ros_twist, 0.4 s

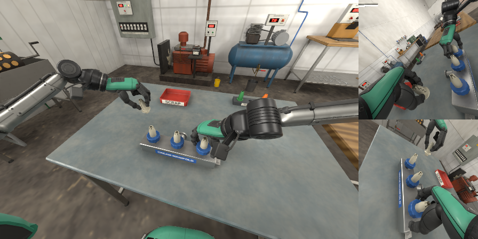R 389 -38 76, -1 -2 -100, 67 74 -2, 57, tips 15 10 124, 24 83 125, 6 83 125, -10 40 66, -22 40 59. L 504 205 156, 15 -33 -93, -42 83 -36, 17, tips 15 -29 124, 23 -61 125, 6 -61 125, -10 -43 56, -22 -42 51. Base. Head 7 35. Camera 146 11 431, 72 11 -68, 13 -99 -2

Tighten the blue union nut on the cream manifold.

right_twist: {linear: {x: 0.005, y: 0.001, z: 0.002}, angular: {x: 0.02, y: -0.01, z: 1.25}}
right_gripper: {position: 0.057}
right_thumb: {thumb_x: 0.000, thumb_y: 0.000, thumb_z: 0.000}
right_index: {index_x: 0.000, index_y: 0.000, index_z: 0.000}
right_middle: {middle_x: 0.000, middle_y: 0.000, middle_z: 0.000}
right_ring: {ring_x: 0.000, ring_y: 0.000, ring_z: 0.000}
right_little: {little_x: 0.000, little_y: 0.000, little_z: 0.000}
left_twist: {linear: {x: 0.000, y: 0.000, z: 0.000}, angular: {x: 0.00, y: 0.00, z: 0.00}}
left_gripper: {position: 0.003}
left_thumb: {thumb_x: 0.000, thumb_y: 0.000, thumb_z: 0.000}
left_index: {index_x: 0.000, index_y: 0.000, index_z: 0.000}
left_middle: {middle_x: 0.000, middle_y: 0.000, middle_z: 0.000}
left_ring: {ring_x: 0.000, ring_y: 0.000, ring_z: 0.000}
left_little: {little_x: 0.000, little_y: 0.000, little_z: 0.000}
cmd_vel: {linear: {x: 0.000, y: 0.000}, angular: {z: 0.000}}
head: {pan: 0.00, tilt: 0.00}
